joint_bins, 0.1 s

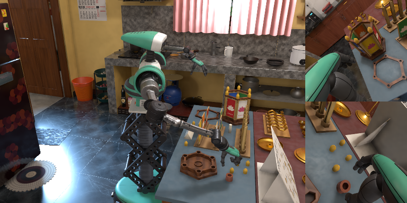R joints 34 79 -50 80 102 -35 -29, 482 -499 106, -1 0 -100, 96 27 -1, 58, tips 15 10 124, 24 83 126, 6 83 125, -10 40 66, -22 39 59. L joints 57 111 -51 123 102 -49 1, 389 396 332, 0 -1 -100, -97 26 0, 96, tips 15 12 123, 21 -106 124, 4 -106 125, -13 -107 122, -28 -104 102. Torso joints 316. Base. Camera 139 -1756 1031, -6 91 -40, 100 5 -2

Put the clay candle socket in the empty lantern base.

126 122 128 121 129 130 123 153 128 128 128 128 128 128 128 128 128 128 128 128 128 128 128 128 128 128 128 128 128 128 255 128 128 128 128 128 128 128 128 128 128 128 128 128 128 128 128 128 128 128
